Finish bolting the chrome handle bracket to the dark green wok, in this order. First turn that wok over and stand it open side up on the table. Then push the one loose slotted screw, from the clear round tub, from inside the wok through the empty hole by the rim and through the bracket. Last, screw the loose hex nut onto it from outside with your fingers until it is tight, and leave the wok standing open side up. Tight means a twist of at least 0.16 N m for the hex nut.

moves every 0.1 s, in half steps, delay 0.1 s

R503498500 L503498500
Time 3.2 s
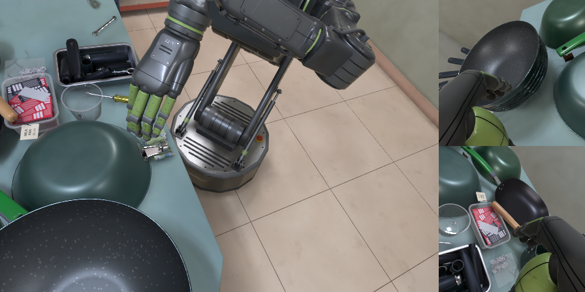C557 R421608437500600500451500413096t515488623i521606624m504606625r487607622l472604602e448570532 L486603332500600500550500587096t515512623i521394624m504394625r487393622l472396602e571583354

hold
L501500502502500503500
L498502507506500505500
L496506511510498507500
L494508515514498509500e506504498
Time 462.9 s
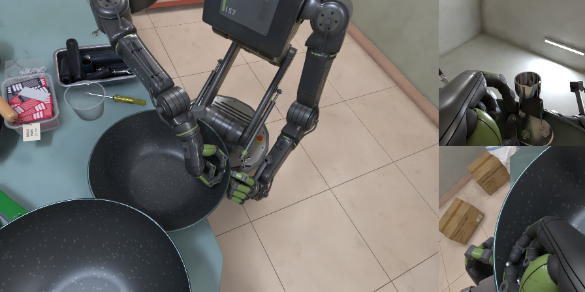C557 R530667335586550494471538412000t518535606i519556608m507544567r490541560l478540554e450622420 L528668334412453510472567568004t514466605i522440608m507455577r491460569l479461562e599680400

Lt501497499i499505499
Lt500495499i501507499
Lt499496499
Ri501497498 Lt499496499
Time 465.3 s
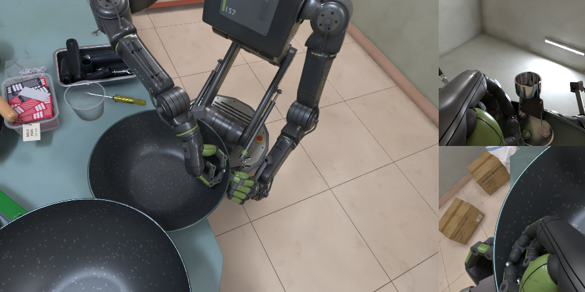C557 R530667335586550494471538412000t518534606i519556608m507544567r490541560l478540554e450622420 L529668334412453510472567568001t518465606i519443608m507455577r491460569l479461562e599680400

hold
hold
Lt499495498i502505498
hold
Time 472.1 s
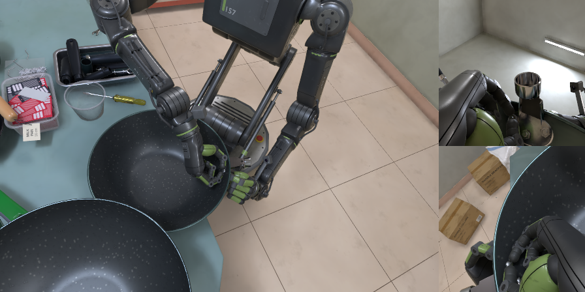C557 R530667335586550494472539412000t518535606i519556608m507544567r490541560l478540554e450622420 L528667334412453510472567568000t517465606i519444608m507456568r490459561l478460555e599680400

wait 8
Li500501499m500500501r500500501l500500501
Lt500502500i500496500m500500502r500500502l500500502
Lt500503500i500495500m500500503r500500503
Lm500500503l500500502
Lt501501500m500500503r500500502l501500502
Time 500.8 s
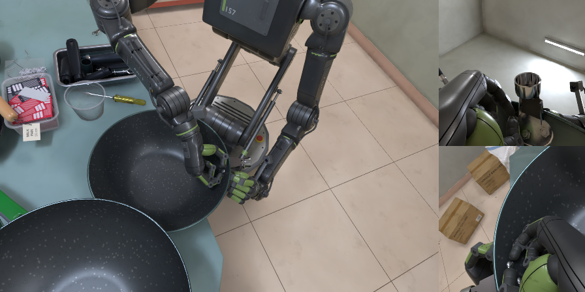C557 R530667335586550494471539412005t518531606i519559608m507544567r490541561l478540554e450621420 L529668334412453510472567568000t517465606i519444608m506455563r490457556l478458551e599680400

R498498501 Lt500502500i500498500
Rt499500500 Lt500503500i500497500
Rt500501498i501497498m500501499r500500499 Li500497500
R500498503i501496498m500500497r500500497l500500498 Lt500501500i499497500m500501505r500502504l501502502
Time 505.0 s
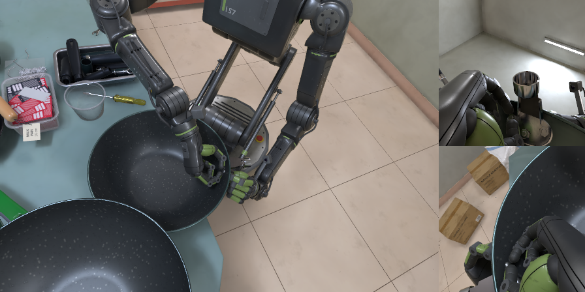C557 R529667335586550494471539412000t518536606i519555608m506544566r490542559l479541554e449621420 L528667334412453510472567568003t517466605i519440607m506456568r490459561l478460555e599680400

Li499499501r500501502
Lt501499500i499500500m500500502l500500502
Rt500501500i500498499 Lt500498500i500503500r500500502l500500501
Lt500496499i501506499
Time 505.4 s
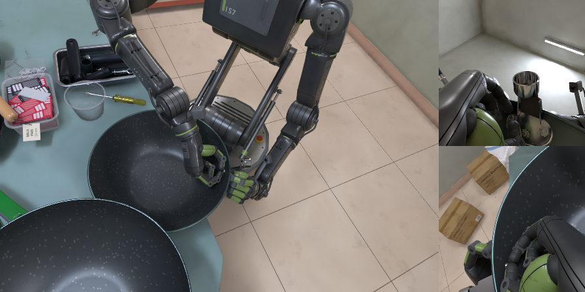C557 R530667335586550494471539412000t518538605i519554607m506544566r490542559l479541554e449622420 L528667334412453510472567568005t518467605i518439607m506456571r490460564l479460558e599680400

Lt500494499i501508499l500500501
Rt500501500 Lt499495499m500500501
hold
Ri500498500 Lt498495498i501504498
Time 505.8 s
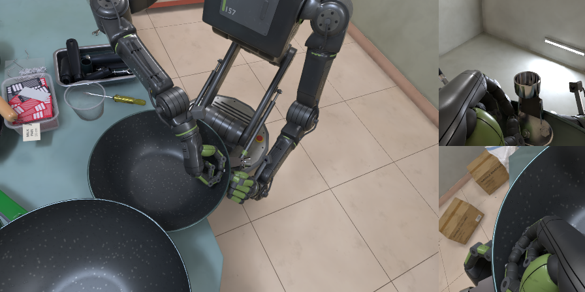C557 R530667334586550494471539412000t518539604i519553607m506544566r490542559l479541554e449622420 L528668334412453510472567568000t518465606i519444607m506456572r490460565l478460559e599680400

Lt498495498i502504498r500500501
Lt497495498i503505498
Rt500501500 Lt497494498i503505498
Ri500498499 Lt497494498
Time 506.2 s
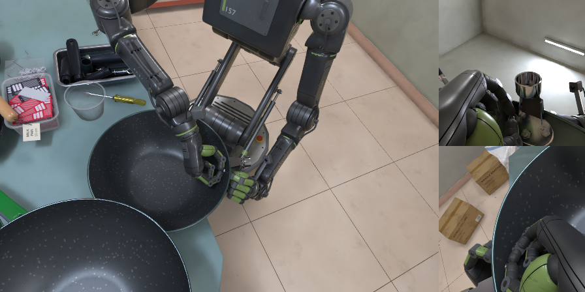C557 R529667334586550494471539412000t518539605i519553607m506544566r490542559l479541554e449622420 L528668334412453510472567568000t516464606i521443608m506456573r490460566l478460559e599680400

Li501506498
Lt499494498m500499501
Lt498499500i502501500
Lt497501500i504498500
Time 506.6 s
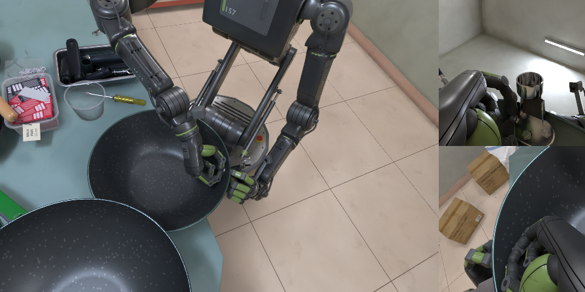C557 R530667335586550494471539412000t518540604i519552607m506544566r490542559l479541554e449621420 L528667334412453510472567568000t511463606i524446607m506456573r490460566l478460559e599680400

Ri500501500 Lt497502500i504496500
Lt500503499i501495500
Lt505503499i496495500
Lt509503500i492496501
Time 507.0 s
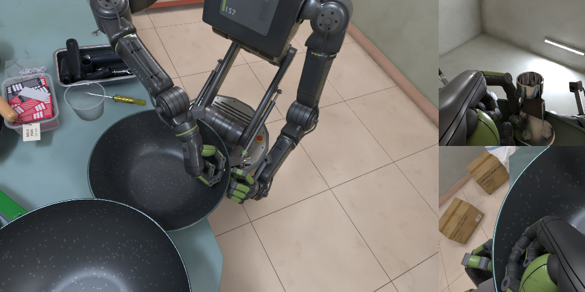C557 R530667335586550494471539412000t518540604i519553607m506544566r490542559l479541554e449622420 L528667334412453510472567568000t508464606i527443607m506455574r490460566l478460559e599680400

Lt509502500i492497500
Lt505500500i495501500
Lt502497499i498504499
Lt501494499i501507499
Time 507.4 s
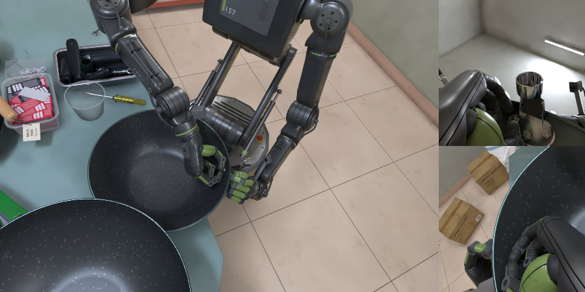C557 R530667335586550494471539412000t518540604i519554607m506544566r490542559l479541554e450622420 L528667334412453510472567568005t518467605i518439607m506455574r490460566l478460559e599680400

Lt499494499i501508498
hold
hold
Lt498494498i502507497
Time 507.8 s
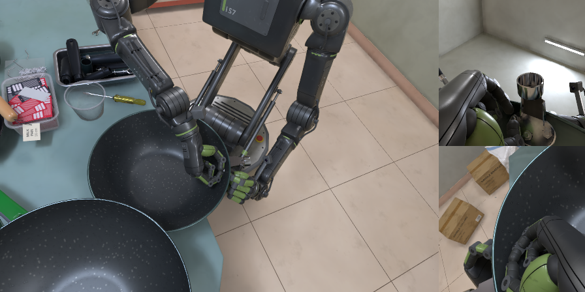C557 R530667335586550494471539412000t518540604i519554607m506544566r490542559l479541554e449622420 L528668334412453510471567568003t518466606i518440609m506455574r490460566l478460559e599680400

Li503508497
Lt497493498i504508497
Lt497493498
Lt498492498i502508497
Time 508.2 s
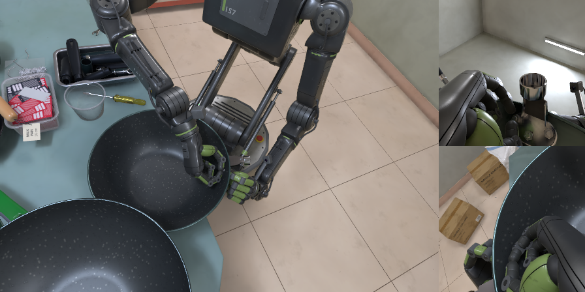C557 R529667335586550494471539412000t518540604i519554607m506544566r490542559l479541554e449621420 L528668334412453510472567568002t515465607i521441609m506455574r490460566l478460559e599680400

hold
Lt497502501i502500500
Lt496505501i504496501
Lt495506501i505494501
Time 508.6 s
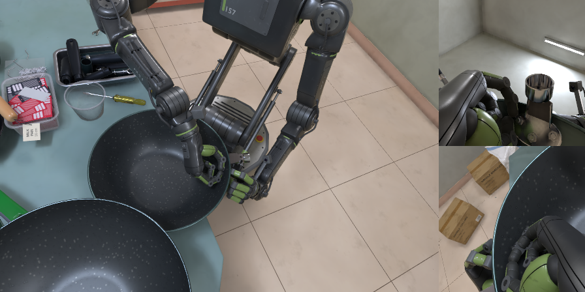C557 R530667335586550494471539412000t518540604i519554607m506544566r490542559l479541554e450622420 L528667334412453510472567568000t512458605i524448607m506455574r490460566l478460559e599680400

Lt498504500i502495500
Lt503503500i498495500
Lt508503500i493496500
Lt509503500i491497500
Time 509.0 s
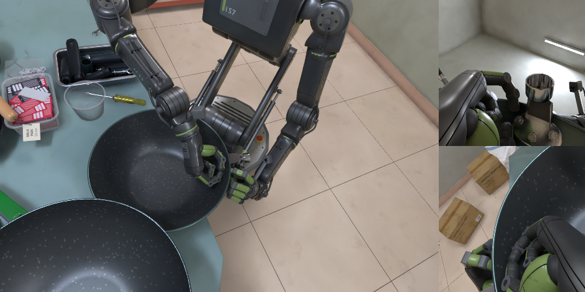C557 R530667335586550494471539412000t518540604i519554607m506544566r490542559l479541554e450622420 L528667334412453510472567568001t509464606i527441607m506455574r490460566l478460559e599680400

Lt507501500i494500500
Lt503499499i497503499
Lt502495499i500506499
Lt501494499i501507499
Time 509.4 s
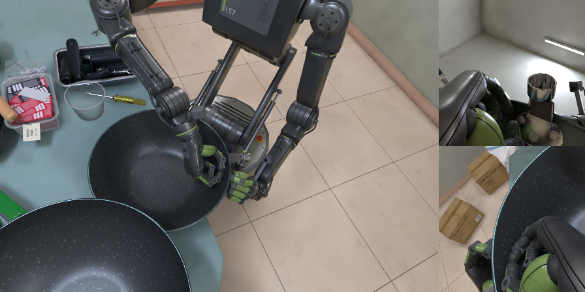C557 R530667335586550494471539412000t518540604i519554607m506544566r490542559l479541554e450622420 L528668334412453510472567568004t517466606i518440607m506455574r490460566l478460559e599680400

Lt500495499
Lt499497499
Li501502499
Lt498499500
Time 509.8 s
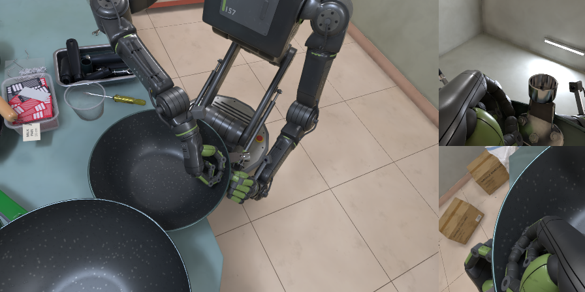C557 R530667335586550494471539412000t518540604i519554607m506544566r490542559l479541554e450622420 L528667334412453510472567568000t518461604i519446606m506455574r490460566l478460559e599680400

Lt497499500i502501500
Lt497498500
Lt497498500i502502500
Lt498498500i502502500
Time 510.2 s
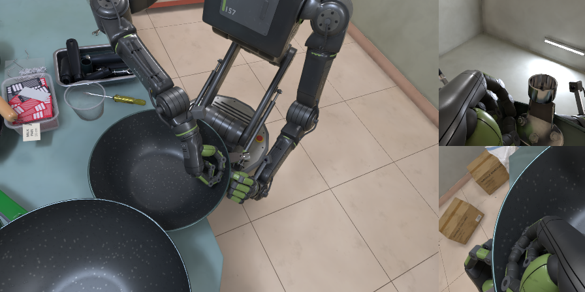C557 R530667335586550494471539412000t518540604i519554607m506544566r490542559l479541554e450622420 L528667334412453510472567568000t515460604i521447606m506455574r490460566l478460559e599680400

hold
Lt496504501i503497501
Lt495506501i505494501
Li504494501
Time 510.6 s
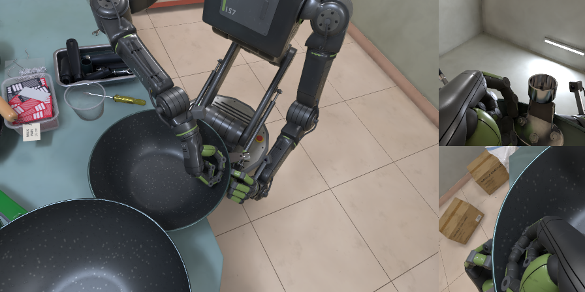C557 R530667335586550494471539412000t518540604i519554607m506544566r490542559l479541554e450622420 L528667334412453510472567568000t512459604i524448606m506455574r490460566l478460559e599680400

Lt500504500i500495500
Lt506503500i495495500
Lt509503500i492496500
Lt508502500i493498500
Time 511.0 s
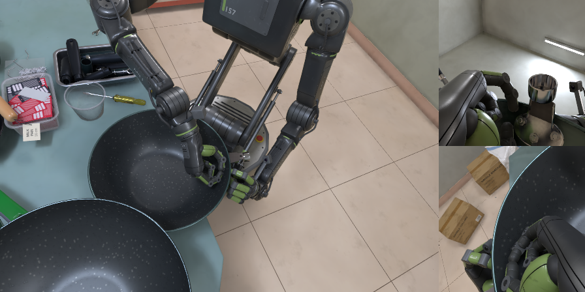C557 R530667335586550494471539412000t518540604i519554607m506544566r490542559l479541554e450622420 L528667334412453510472567568002t510465605i525441607m506455574r490460566l478460559e599680400

Lt505500500i496502500
Lt502497500i499505500
Lt501494499i501507499
Lt500494499i501506499
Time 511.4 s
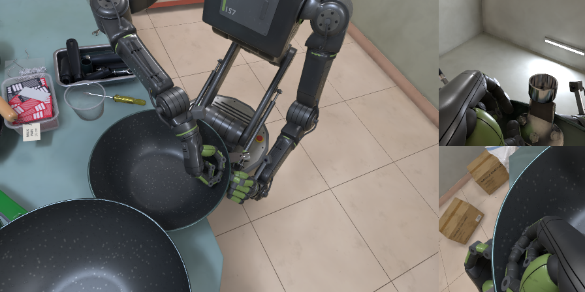C557 R530667334586550494471539412000t518540604i519554607m506544566r490542559l479541554e450622420 L528668334412453510472567568003t518466605i518441607m506455574r490460566l478460559e599680400

Lt499496499
hold
Lt498499500i501501499
Lt497499500i502501499
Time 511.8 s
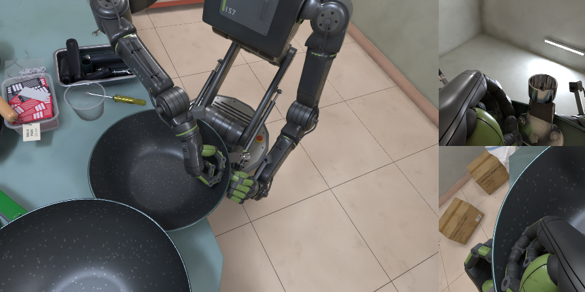C557 R530667335586550494471539412000t518540604i519554607m506544566r490542559l479541554e450622420 L528667334412453510472567568000t517460604i519446606m506455574r490460566l478460559e599680400

Lt497498500i503502500
Lt497498500
Lt498498500i502502500
Lt498498500
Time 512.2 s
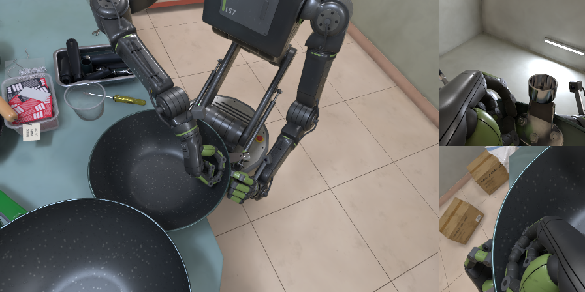C557 R530667335586550494471539412000t518540604i519554607m506544566r490542559l479541554e450622420 L528667334412453510472567568000t514459604i522448606m506455574r490460566l478460559e599680400

Lt497503501i502498501
Lt495506501i504495501
Lt495506501i504494501
Lt499504500i502495500
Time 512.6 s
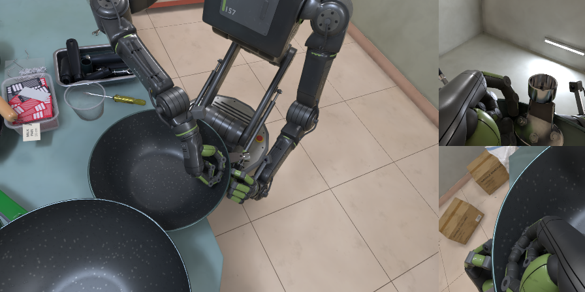C557 R530667335586550494471539412000t518540604i519554607m506544566r490542559l479541554e450622420 L528667334412453510472567568000t510461605i525446607m506455574r490460566l478460559e599680400

Lt504503500i497495500
Lt509503500i493496500
Lt509503500i491497500
Lt506501500i494500500
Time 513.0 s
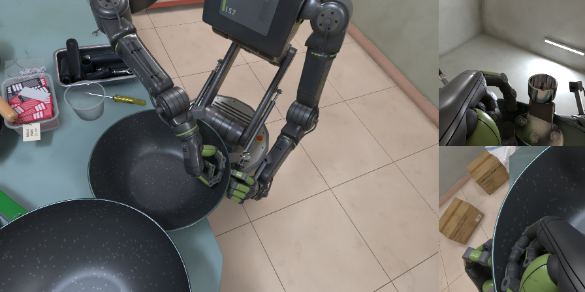C557 R530667335586550494471539412000t518540604i519554607m506544566r490542559l479541554e450622420 L528667334412453510472567568003t513465605i524440607m506455574r490460566l478460559e599680400

Lt502498500i498504500
Lt501495499i501507499
Lt501494499i501507499
Lt500495499
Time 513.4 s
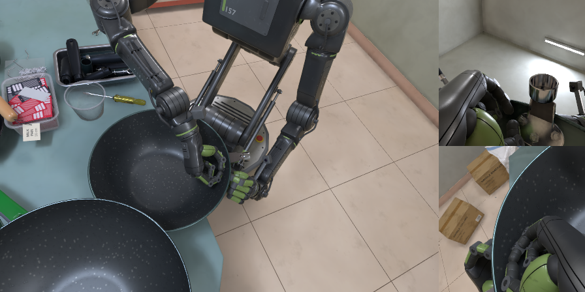C557 R530667334586550494471539412000t518540604i519554607m506544566r490542559l479541554e450622420 L528668334412453510472567568001t518465605i519443607m506455574r490460566l478460559e599680400

Lt499497499
Lt498499500i501501500
Lt498499500i502501499
Lt497499500i502502499
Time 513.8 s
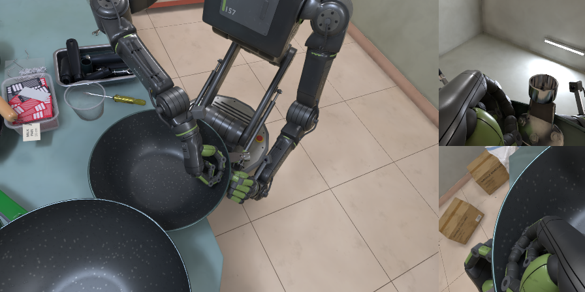C557 R530667335586550494471539412000t518540605i519554607m506544566r490542559l479541554e450622420 L528667334412453510472567568000t517460604i519446606m506455574r490460566l478460559e599680400

Lt497498500i502502500
Lt497498500i502502500
Lt498498500
hold
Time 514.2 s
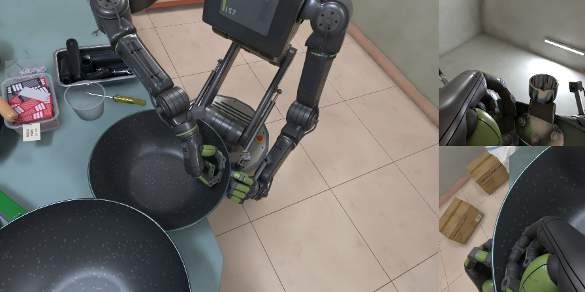C557 R530667335586550494471539412000t518540605i519554607m506544566r490542559l479541554e450622420 L528667334412453510472567568000t513459604i522448606m506455574r490460566l478460559e599680400

Lt496504501i503496501
Lt494506501i505494501
Lt496506501i504494501
Lt502504500i500495500
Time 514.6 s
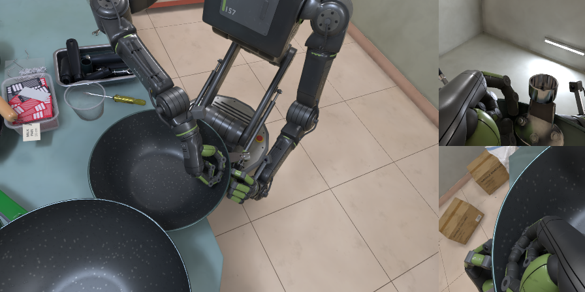C557 R530667335586550494471539412000t518540605i519554607m506544566r490542559l479541554e450622420 L528667334412453510472567568000t509461605i526445607m506455574r490460566l478460559e599680400

Lt507504500i494495500
Lt509503500i491496500
Lt507501500i493499500
Lt504499500i497503500
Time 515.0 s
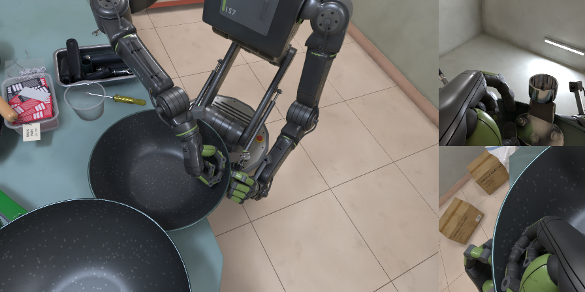C557 R530667335586550494471539412000t518540605i519554607m506544566r490542559l479541554e450622420 L528667334412453510472567568005t514466605i521439607m506455574r490460566l478460559e599680400

Lt502496499i500506499
Lt501494499i501507499
Lt500495499i501506499
hold
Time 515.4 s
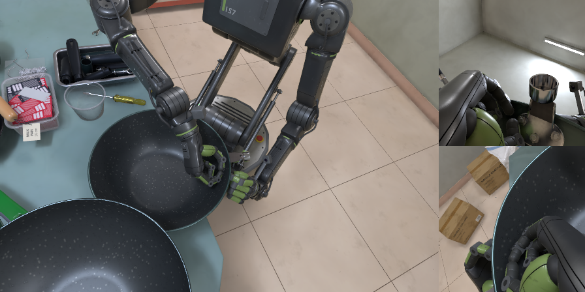C557 R530667335586550494471539412000t518540604i519554607m506544566r490542559l479541554e450622420 L528668334412453510472567568000t518463605i519444606m506455574r490460566l478460559e599680400

Lt499499500
hold
Lt498499500
Li501501500
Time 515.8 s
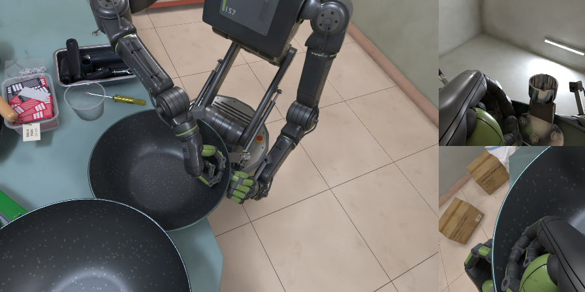C557 R530667335586550494471539412000t518540605i519554607m506544566r490542559l479541554e450622420 L528667334412453510472567568000t518461604i519447606m506455574r490460566l478460559e599680400

hold
hold
hold
Lt500501500i501499500
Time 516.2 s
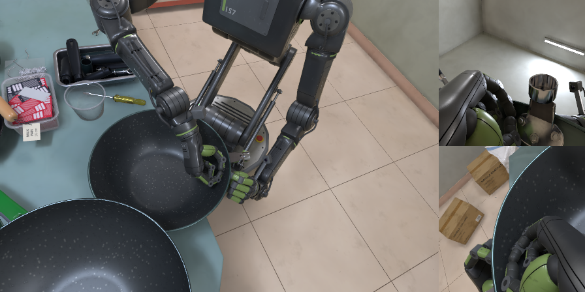C557 R530667335586550494471539412000t518540605i519554607m506544566r490542559l479541554e450622420 L528667334412453510472567568000t516460605i520447606m506455574r490460566l478460559e599680400

Lt499503500i501496500
Lt498506501i501492501
hold
Lt500504501
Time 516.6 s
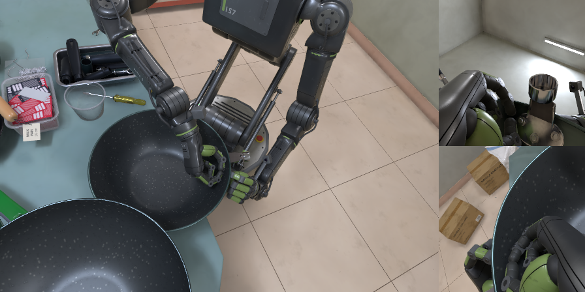C557 R530667335586550494471539412000t518540605i519554607m506544566r490542559l479541554e450622420 L528667334412453510472567568000t515463605i521443607m506455574r490460566l478460559e599680400

Lt502502500i499498500
Lt503501500i498499500
Lt501500500i500499500
Li500500501
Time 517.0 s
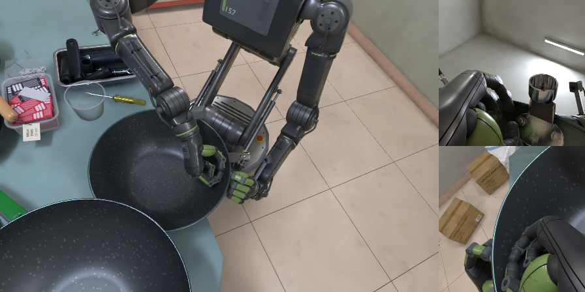C557 R530667335586550494471539412000t518540605i519554607m506544566r490542559l479541554e450622420 L528667334412453510472567568005t516467605i521439607m506455574r490460566l478460559e599680400

Lt501501501i499499501m500501501l500501500
Lt501502501i497499501
Ll501501500
R500496503t500498501i500502500m500500502r500500502l500500501 L501498502i498498500
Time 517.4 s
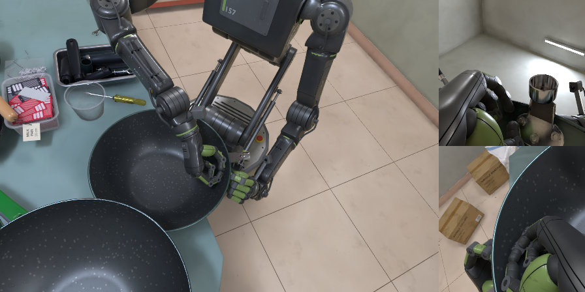C557 R530667335586550494471539412000t518540604i519554607m506544566r490542559l479541554e450622420 L528667334412453510472567568006t517468606i519439608m506456575r490460566l478461559e599680400

R497496502t500495502i499506501r499500503l501499504e499492498 L504500502i498498500
R495494504t500493502i499507501m500500507r500500504l500500503 L507502502i499499500
R495496504500498500500r500500503l500500503 L507502502
R498496507500496500500m500500505r500500502l500500502 L505500506498496501500i500501500
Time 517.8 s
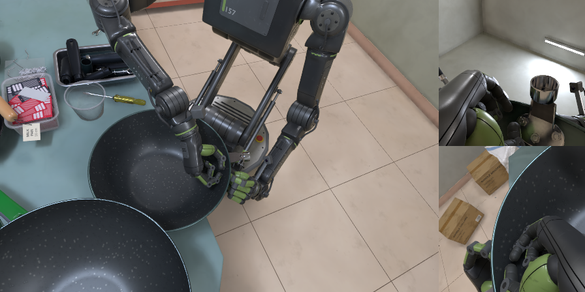C557 R529666335586550494471539412001t518536606i518559608m506544569r490542562l479540557e449620420 L529668334412453510472567568007t517469606i518437608m506456575r490460566l479461559e600680400

R499498508500494500500r500500502 L503498510500492503500
R500498510500494500500l500499501 L502498513501490502500
R500498510500492500500r500499501 L501498512500490500500
R500498510500492500500r500499501l500499501 L500498513500492500500
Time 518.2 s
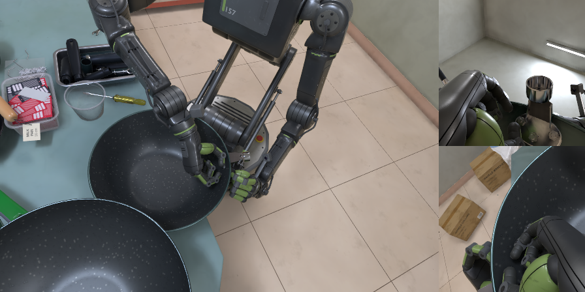C557 R529666336587550497475539411005t518533607i518561608m506544574r490542565l479540559e449621421 L530668335412452505467567567007t517469607i518437608m507456575r490460566l479461559e600681404

R499498506500494500500 L498496511500492503500
R499498506500496500500 L499498508500492503500
R500500507500496500500 L498498507
R501500504 L496496505500498500500
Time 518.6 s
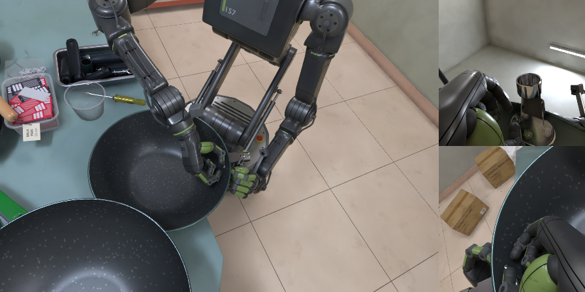C557 R529666338587550502479539410005t518533607i518561608m506544574r490541566l478539559e448622421 L530668337413451500463566565007t517469607i518437608m507456575r490460566l479461559e599682407

R502500503
L498496501
R501498502
hold
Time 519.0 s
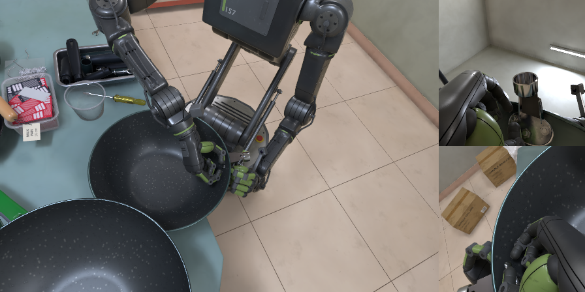C557 R529667338587550503480539410005t518533607i518561608m506544574r490541566l478539559e448623421 L529668337413451499462566564007t517469607i518437608m507456575r490460566l479461559e599682408

L500498503
hold
R501498502
hold
R501498502 L498496504
R501498502
hold
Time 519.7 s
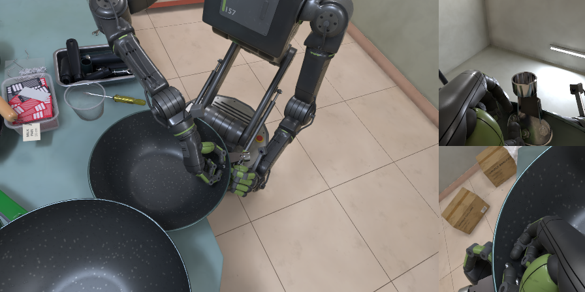C557 R530667338587550503480539410005t518533607i518561608m506544574r490541566l478539559e449623421 L529668338413451499462566564007t517469607i518437608m507456575r490460566l479461559e599682408

R501498502
hold
hold
hold
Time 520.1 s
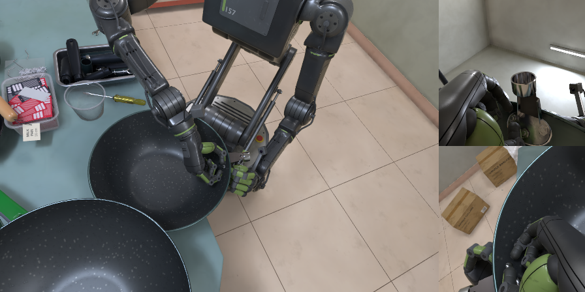C557 R530667338587550503480539410005t518533607i518562608m506544574r490541566l478539559e449623421 L529668338413451499462566564007t517469607i518437608m507456575r490460566l479461559e599682408

hold
Ri500501500
hold
Rt500502500i500498500 Lt500498500i500502500
Rt500505500i500495500 Lt500495500i501505500
R502498503498502501500
Rt500499500i501495500 Li501505500
R501498504i501495500 Li500500499
Rt500499499i500498499m500500499 L498498501t500499500
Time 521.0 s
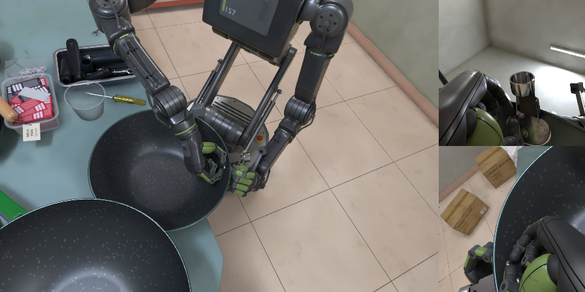C557 R530667338586551501479539410000t518536607i518557608m507544574r490541566l478539559e449622421 L529668338413451499462566564001t517464607i519441608m507456575r490460566l479461559e599682408

Rt500502498i500499498m500500497r500500498l501501498 Lt500502499i500501499
Rt500504498i500498498r500500497 Lt500501498i500504499m500500498r500500498l500499499
Rm500500497l501500497 Lt500500499m500500497r500500497l500500498
Rt500503499m500500497r500500497l500500498 Lm500500497l500500497
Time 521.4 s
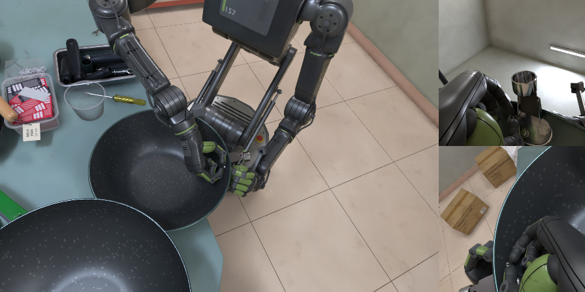C557 R530667338586551502479539410000t518535606i519556608m507544572r490541564l479540558e449622421 L529668338413451499462566564001t517465606i519443607m507456574r490460566l479461559e599682408

Rm500500497l500500498 Lm500500497r500500497l500500497
Rr500501498 Li500503499m500500497r500500497
Lt500499500m500500497l500499498
Lt501496499i501503499m500500501r500500501l500500501
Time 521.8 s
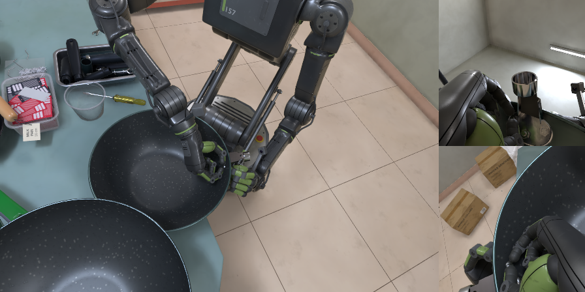C557 R530667338586551502479539410000t517535606i519556608m507544569r490541561l479540555e449622421 L529668337413451499462566564000t517464605i519444607m507456570r491460562l479461556e599682408

Lt500500499i500499499m500500503r500500502
Lt500503500i500495500m500500504r500500503l500501503
Lt500504500m500500503r500500503
Lm500499503r500500503l500500502
